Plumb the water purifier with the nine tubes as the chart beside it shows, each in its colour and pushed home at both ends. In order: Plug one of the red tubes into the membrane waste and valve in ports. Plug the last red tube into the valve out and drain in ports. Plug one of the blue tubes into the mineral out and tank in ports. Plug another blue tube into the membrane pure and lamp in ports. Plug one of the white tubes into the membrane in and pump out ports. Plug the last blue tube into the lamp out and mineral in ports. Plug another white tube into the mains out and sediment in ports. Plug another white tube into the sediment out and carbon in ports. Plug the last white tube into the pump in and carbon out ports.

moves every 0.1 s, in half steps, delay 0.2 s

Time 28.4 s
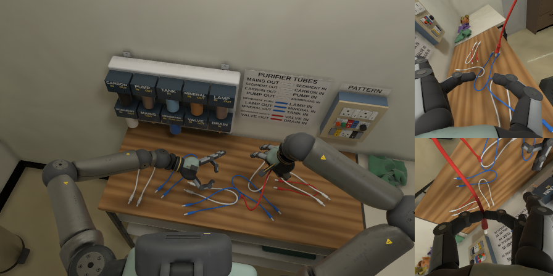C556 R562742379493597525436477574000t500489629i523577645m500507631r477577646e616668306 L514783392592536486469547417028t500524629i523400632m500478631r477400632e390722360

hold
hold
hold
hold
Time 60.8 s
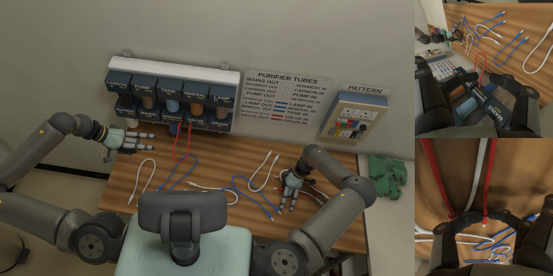C556 R594832401476597493493491401007t500489628i523602629m500514631r477603629e618718345 L440754405571570502430571511017t500519629i523399631m500483631r477399631e351706336

Rt500513491i500494505m500475482r500494505
Rt500519486m500468474r500494505
Rt500519486i500494505m500472476r500494505
Ri500494505m500473478r500494505
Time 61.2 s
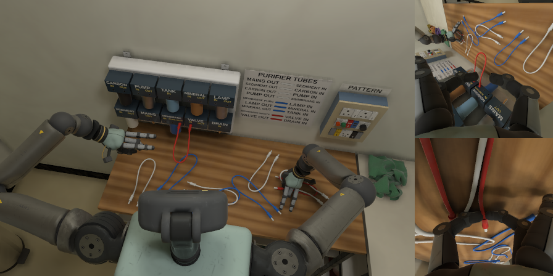C556 R594833401476597493493491401001t500490628i523599632m500508629r477599632e617718345 L440754404571570502430571511017t500519629i523399631m500483631r477399631e351706336

Ri500493505m500473479r500493505
Ri500493505r500493504
Rt500519486m500473478r500493504
Ri500494504r500493504
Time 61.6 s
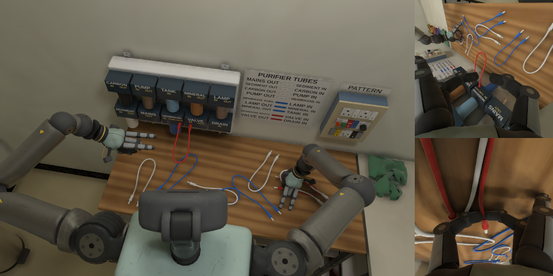C556 R594833401476597492493490401000t500490628i523592638m500508628r477591638e617718345 L440754404571570502430571511017t500519629i523399631m500483631r477399631e351706336

Ri500495503m500472478r500493504
Ri500496502r500493504
Ri500496502r500494503
Rt500520485i500494503
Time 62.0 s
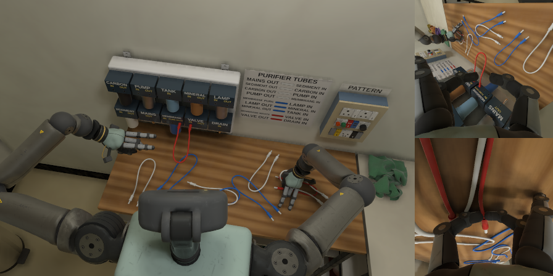C556 R594833401476597492493490401000t500490628i523590639m500508629r477583643e617718345 L440754404571570502430571511017t500519629i523399631m500483631r477399631e351706336

Ri500493504
hold
hold
hold
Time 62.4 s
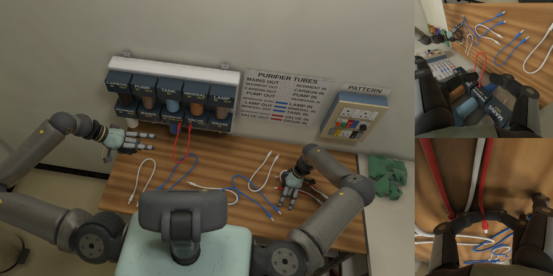C556 R594833401476597492493490401000t500490628i523589639m500508629r477578645e617718346 L440754404571570502430571511017t500519629i523399631m500483631r477399631e351706336

R501478496 L521504498494496499500t500501500m500498500
R499448496i500493504m500472477 L545510499486494497500t500505500m500495500
R488422499t500519486i500494503m500473479r500499500 L564514497482490496500m500495500
R477406501t500516489i500494503m500477484r500496501 L574518497478488495500
